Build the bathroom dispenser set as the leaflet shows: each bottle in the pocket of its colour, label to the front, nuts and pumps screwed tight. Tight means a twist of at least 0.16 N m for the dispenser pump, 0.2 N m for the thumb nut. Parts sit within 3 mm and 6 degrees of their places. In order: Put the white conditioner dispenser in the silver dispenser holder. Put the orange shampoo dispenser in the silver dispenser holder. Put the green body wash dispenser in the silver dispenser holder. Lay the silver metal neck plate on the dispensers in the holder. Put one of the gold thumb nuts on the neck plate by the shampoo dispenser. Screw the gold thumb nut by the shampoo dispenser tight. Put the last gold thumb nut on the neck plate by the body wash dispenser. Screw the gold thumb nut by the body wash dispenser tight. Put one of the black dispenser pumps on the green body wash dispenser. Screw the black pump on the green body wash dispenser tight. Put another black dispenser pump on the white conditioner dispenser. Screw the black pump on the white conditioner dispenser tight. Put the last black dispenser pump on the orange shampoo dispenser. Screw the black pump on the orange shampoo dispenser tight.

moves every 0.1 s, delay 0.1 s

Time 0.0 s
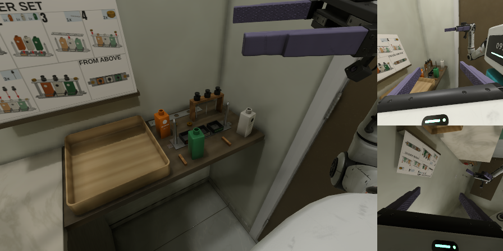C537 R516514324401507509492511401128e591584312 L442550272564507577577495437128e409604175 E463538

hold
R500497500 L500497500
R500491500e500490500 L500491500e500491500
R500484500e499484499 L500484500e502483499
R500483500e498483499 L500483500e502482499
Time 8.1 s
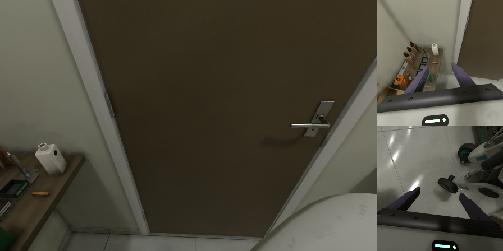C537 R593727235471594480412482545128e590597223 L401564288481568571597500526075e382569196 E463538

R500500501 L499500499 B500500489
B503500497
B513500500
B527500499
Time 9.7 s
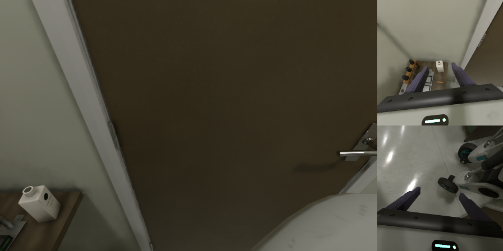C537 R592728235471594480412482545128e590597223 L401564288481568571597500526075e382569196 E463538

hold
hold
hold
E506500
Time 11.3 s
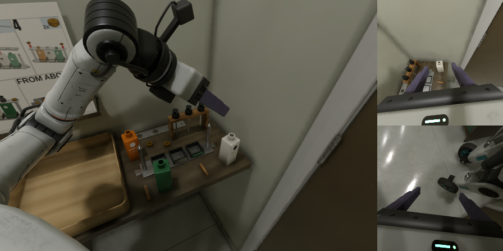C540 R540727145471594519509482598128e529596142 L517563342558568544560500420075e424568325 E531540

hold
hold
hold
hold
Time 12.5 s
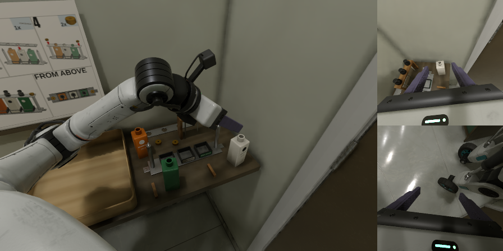C540 R539726144471594520510482598128e527596142 L527586351562564545558500419075e420581318 E532540

L512546513502500496500
L513544512503500497500
L513540511502500498500
L511531509501500498500
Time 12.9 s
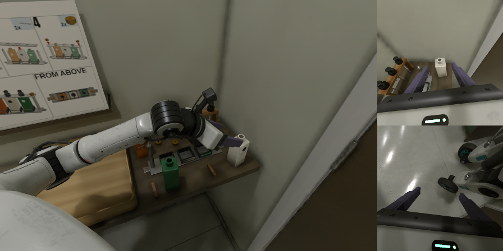C540 R539726144471594520510482598128e527596141 L533606356565560546558500419075e419589311 E532540

L509520507
L506509504501500499500
L502503501
hold
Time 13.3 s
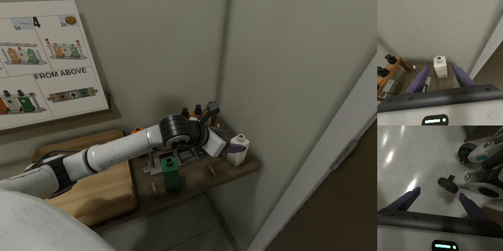C540 R539726144471594520510482598128e527596141 L535611358566559547558500418075e420592310 E532540

hold
hold
hold
hold
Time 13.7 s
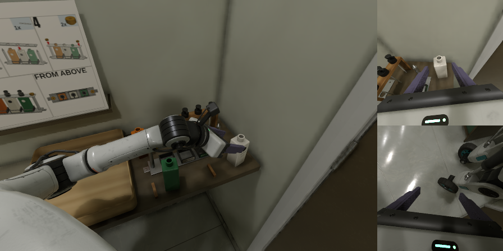C540 R539726144471594520510482598128e527596141 L535611358566559547558500418075e420592310 E532540

L509507506
L518514513
L523518515
L522518515
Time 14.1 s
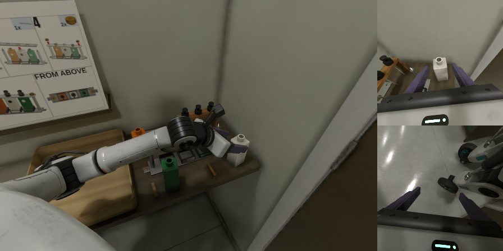C540 R539726144471594520510483598128e527596141 L542616362566559547558500418075e427594310 E532540

L519516513
L515513510
L512511507
L509508506500500500500
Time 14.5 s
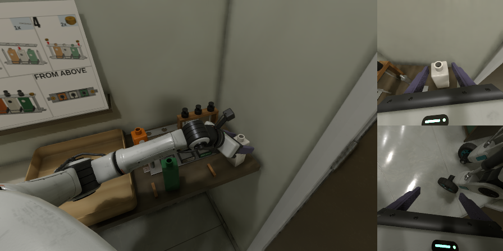C540 R539726144471594520510482598128e527596141 L549623367566559547558500418075e434596310 E532540

L505504504
hold
hold
hold
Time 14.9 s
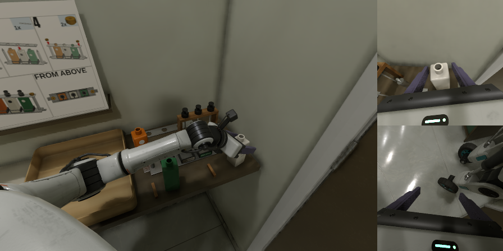C540 R539726144471594520510482598128e527596142 L550624368566559547558500418075e436596311 E532540

hold
L499500500500500500460
L499500500500500500460
L500500500500500500460
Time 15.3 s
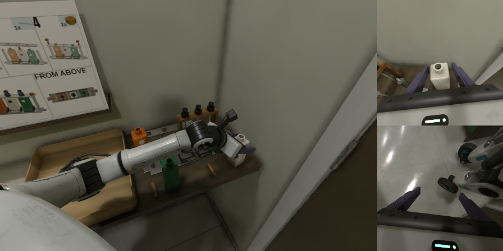C540 R539726144471594520510482598128e527596141 L550624368566559547558500418075e436596311 E532540

hold
L500500500500500500460
L500500500500500500460
L500500500500500500490
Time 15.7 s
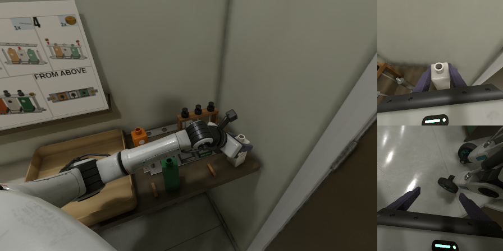C540 R539726144471594520510482598128e527596141 L550624368566559547558500418049e436596311 E532540

L500500500500500500490
L500495500500500500490
L498486499
L492478495500501500500
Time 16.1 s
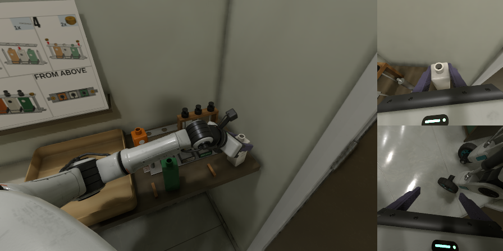C540 R539726144471594520510482598128e527596141 L549621368566559547558500418049e435595311 E532540

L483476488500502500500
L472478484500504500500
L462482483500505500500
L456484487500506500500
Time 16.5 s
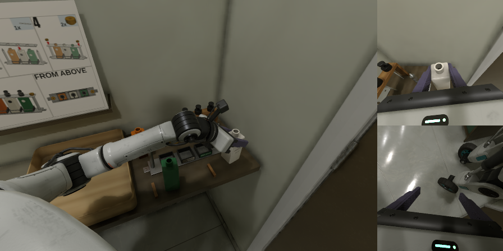C540 R539726144471594520510482598128e527596141 L538611362568559544554500416049e422591311 E532540

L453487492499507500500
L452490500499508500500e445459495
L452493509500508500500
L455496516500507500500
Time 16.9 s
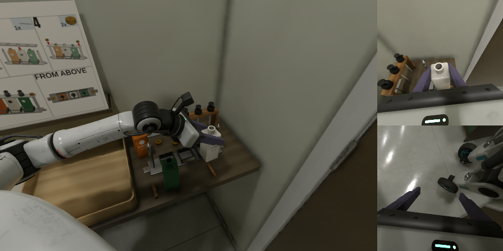C540 R539727144471594520510482598128e527596142 L517607361573559536544500410049e399575309 E532540

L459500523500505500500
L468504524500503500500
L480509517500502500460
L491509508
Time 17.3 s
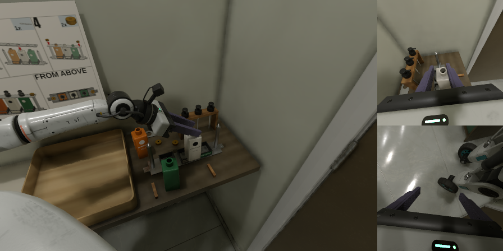C540 R539727144471594520510482598128e527596142 L503607370576557532539500408040e390564306 E532540

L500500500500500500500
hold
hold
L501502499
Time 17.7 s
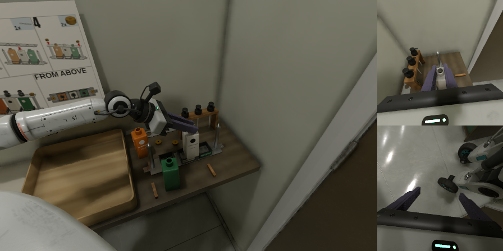C540 R539727144471594520510482598128e527596142 L503606370576557532539500408023e390564306 E532540

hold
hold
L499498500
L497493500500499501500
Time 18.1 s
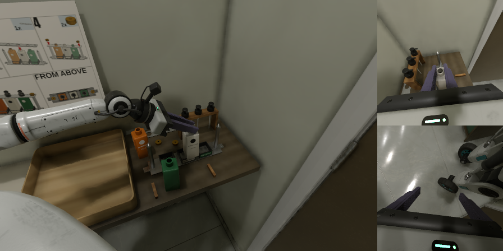C540 R539727144471594520510482598128e527596142 L503606370576557532539500408023e390564306 E532540

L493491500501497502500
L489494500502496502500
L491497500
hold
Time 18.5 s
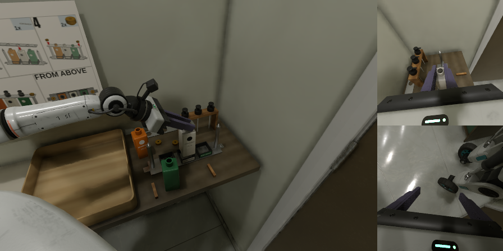C540 R539727144471594520510482598128e527596142 L499604370573558536542502410023e387559305 E532540

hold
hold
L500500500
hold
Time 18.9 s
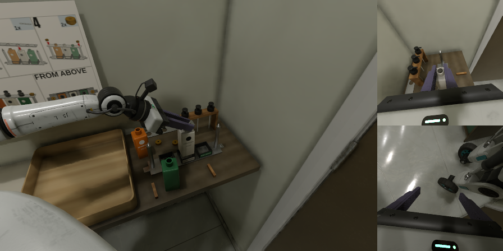C540 R539727144471594520510482598128e527596142 L499604370573558536542502409023e387559305 E532540

hold
L499507500501499501500
L499514500
L500517500
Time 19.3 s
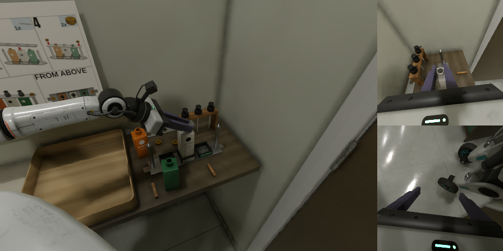C540 R539727144471594520510482598128e527596142 L499607370572559537543504410023e387560305 E532540

L500516500
L500512500
L499508500
L499505500
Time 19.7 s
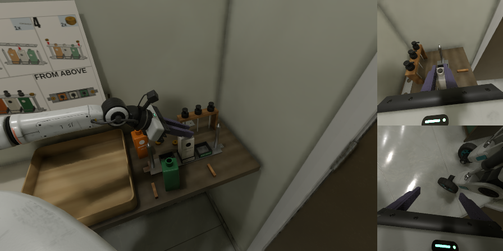C540 R539727144471594520510482598128e527596142 L499612370572559537543504410023e388562304 E532540

L500502500
L500502500500500500500
hold
hold
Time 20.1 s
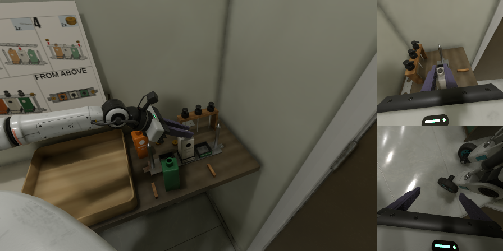C540 R539727144471594520510482598128e527596142 L499612370573558537543504410023e388562304 E532540

L500502500500500500523
hold
hold
hold
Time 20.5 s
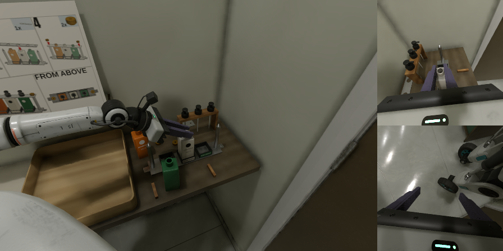C540 R539727144471594520510482598128e527596142 L499612370573558537543503410033e388562304 E532540

hold
hold
L500500500
L499492500500498501500
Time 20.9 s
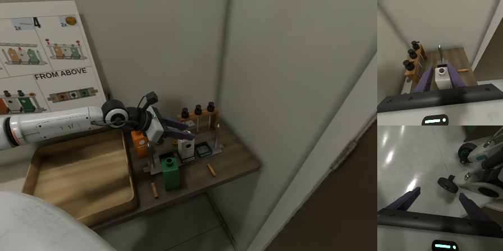C540 R539727144471594520510482598128e527596142 L499612370573558537543503410046e388562304 E532540

L498482501500495501500
L495474501499490502500
L489472501498485503500
L480475501497479503500
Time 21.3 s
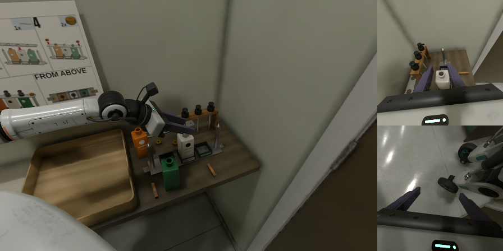C540 R539727144471594520510482598128e527596142 L496602370565561546556504417046e386557304 E532540

L473480500496474503500
L467487500496472502500
L464495499496471502500
L463501498495471502500
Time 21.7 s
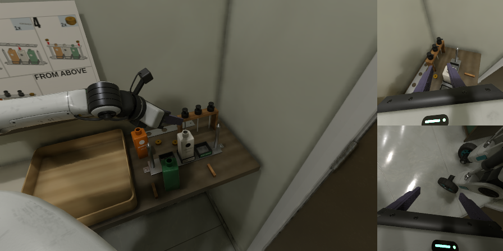C540 R539727144471594520510482598128e527596142 L482596370539566564584502446046e384553303 E532540

L463506498494470502500
L461510498494470501500
L460513497494470501500
L459517497494471501500
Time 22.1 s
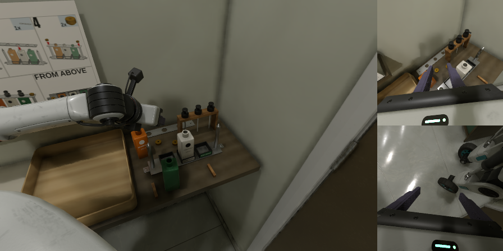C540 R539727144471594520510482598128e527596142 L465599369508572569599501489046e388560305 E532540

L461521499495474500500
L471520503496481500500
L483516505497489500500
L493509504499495500500
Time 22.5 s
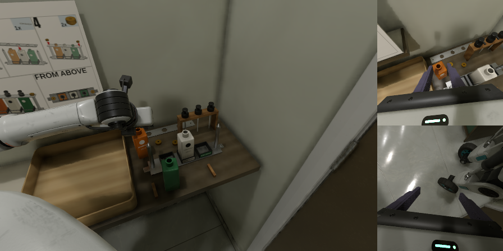C540 R539727144471594520510482598128e527596142 L452607370488575565598500518046e389564305 E532540

hold
hold
hold
hold
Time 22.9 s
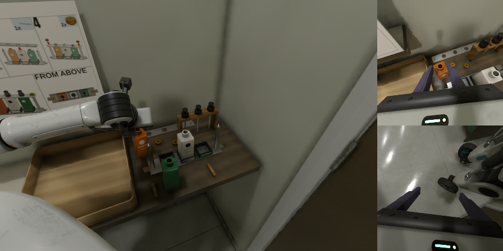C540 R539727144471594520510482598128e527596142 L452608370487575564598500519046e389565305 E532540

hold
hold
L499507506500500500504
L498513511
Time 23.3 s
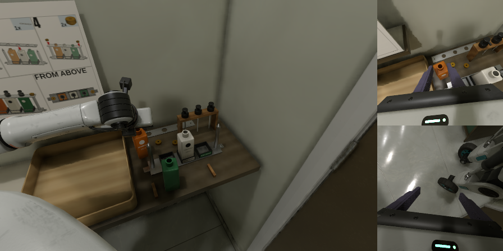C540 R539727144471594520510482598128e527596142 L452609371487575564598500519046e389565305 E532540

L497514511
L498510509
L499505505
hold
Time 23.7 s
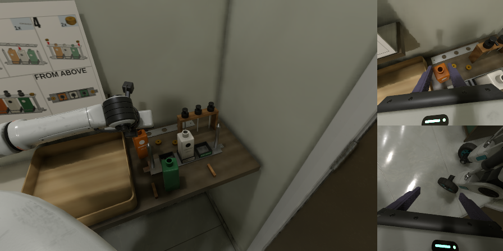C540 R539727144471594520510482598128e527596142 L451613375487576564598500519050e390567304 E532540

L500500500
hold
hold
L500500500500500500460
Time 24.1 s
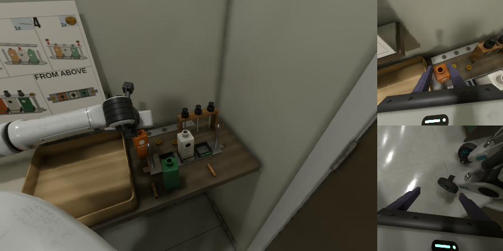C540 R539727144471594520510482598128e527596142 L451613375487575564598500519050e390567304 E532540

L500500500500500500460
L500500500500500500460
L500500500500500500460
L500500500500500500478
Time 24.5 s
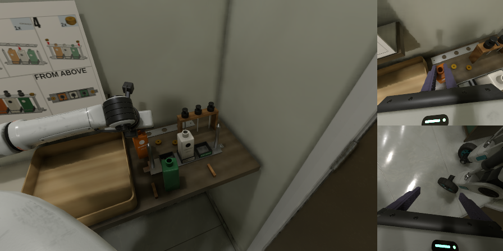C540 R539727144471594520510482598128e527596142 L451613375487575564598500519022e390567304 E532540

hold
L501495500
L502486501
L507477504500501500500
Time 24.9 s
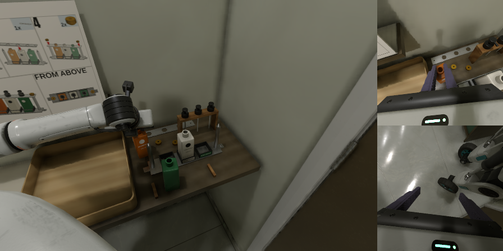C540 R539727144471594520510482598128e527596142 L451611375487575564598500519022e390567305 E532540

L514472508
L523471509500502500500
L532470508500503500500e533507524
L538473501500504501500e532495527
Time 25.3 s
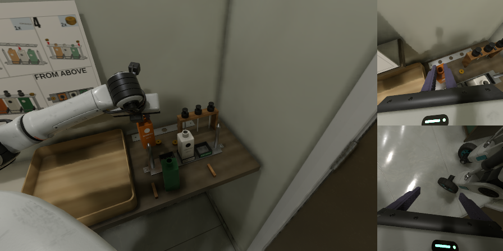C540 R539727144471594520510483598128e527596142 L461598379489576564599501516022e401570313 E532540

L540480488501504500500e526489523
L535493475501504499500e519487516
L525507467500504500500e508488509
L514515469e500491504
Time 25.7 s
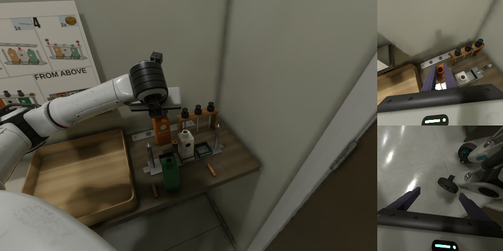C540 R539727144471594520510483598128e527596142 L476594369492575566599501510022e409565321 E532540

L506516479499502499500e497493500
L502513489e496495499
L501506495e499497500
hold
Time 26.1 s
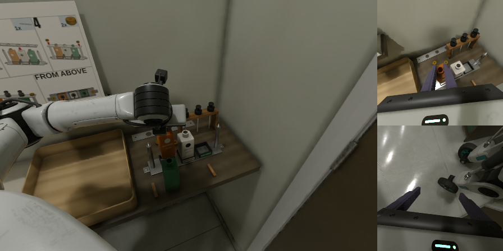C540 R539727144471594520510482598128e527596142 L478600363494576565600501508022e408563321 E532540

L500500500
hold
hold
hold
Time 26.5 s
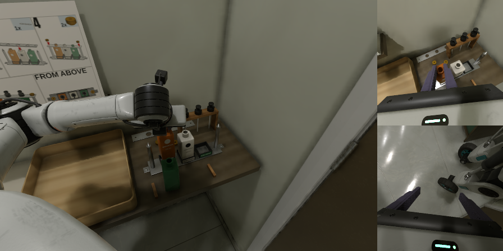C540 R539727144471594520510482598128e527596142 L478600363494576565600500508022e408563321 E532540

hold
L500507500
L500514501500500501500
L499517501
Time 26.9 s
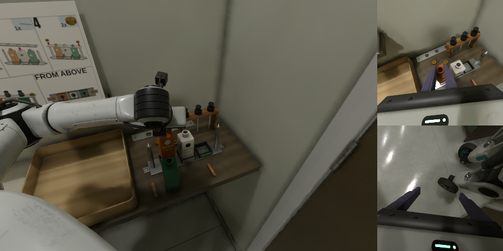C540 R539727144471594520510482598128e527596142 L478603363494576565600501508022e408564320 E532540

L500516500
L500516500
L500515500
L500512500
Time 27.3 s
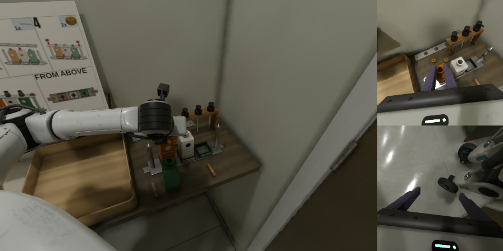C540 R539727144471594520510482598128e527596142 L478610364493576565600501508022e407567319 E532540

L500509499
hold
L500501500
hold
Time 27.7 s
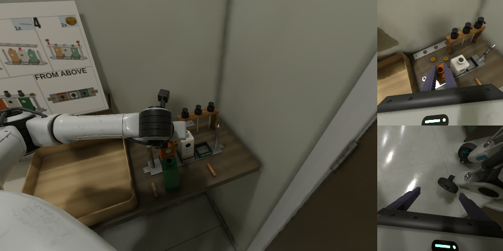C540 R539727144471594520510482598128e527596142 L478612363494575565600501508022e407567319 E532540

hold
hold
L500501500500500500524
hold
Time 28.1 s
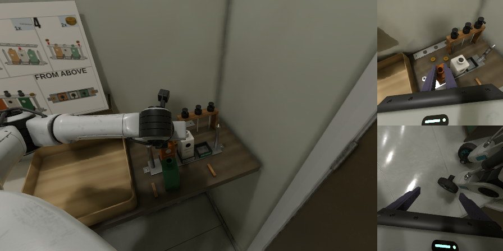C540 R539727144471594520510482598128e527596142 L478612363494575565600501508022e407567319 E532540

hold
hold
hold
hold
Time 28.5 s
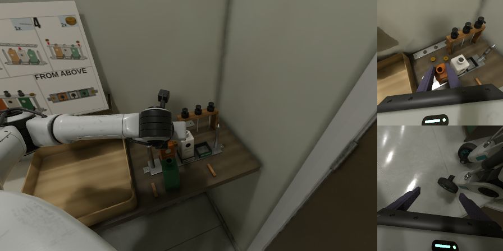C540 R539727144471594520510482598128e527596142 L478612363494575565600501508046e407567319 E532540

hold
hold
L500496498499500500500
L501490495497499500500
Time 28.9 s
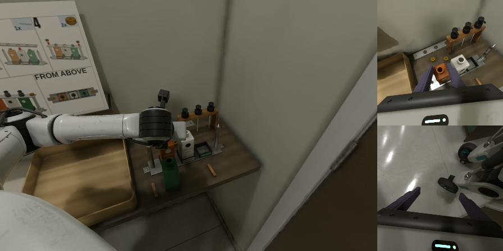C540 R539727144471594520510482598128e527596142 L478612363494576565600501508046e407567319 E532540

L502487488493498499500
L505489479488496498500e510490509
L506492472484495498500e512486511
L507496468481494498500e510483511
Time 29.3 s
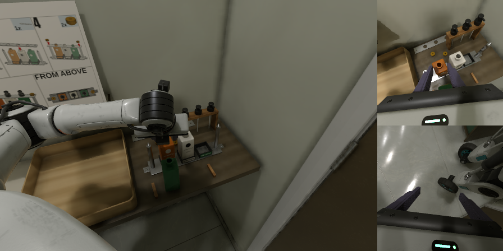C540 R539727144471594520510482598128e527596142 L480607355493586551599501513046e411563322 E532540

L507499466479494497500e508482509
L507501465479494496500e504484506
L507505468482495496500e502490503
L505509476487496497500
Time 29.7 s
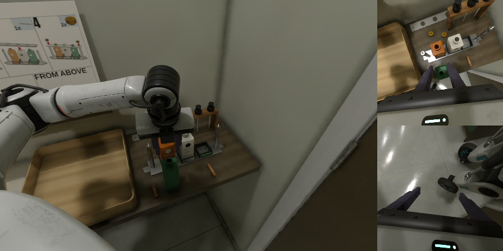C540 R539727144471594520510482598128e527596142 L483607340494597524598500522046e413557325 E532540

L503509486492498499500
L502505494
hold
hold
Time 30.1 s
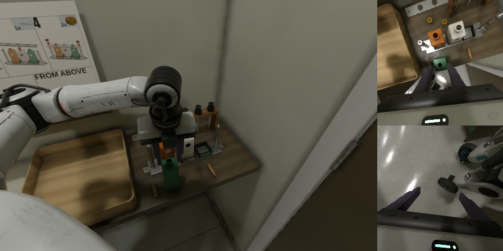C540 R539727144471594520510482598128e527596142 L484610336495598517597501524046e413558325 E532540

hold
hold
hold
hold
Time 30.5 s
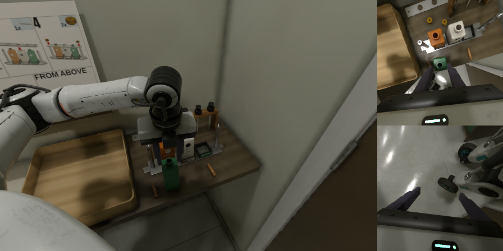C540 R539727144471594520510482598128e527596142 L484610336495598517597501523046e413558325 E532540

L499514503500500499530
L498528506
L498532506
L499528504
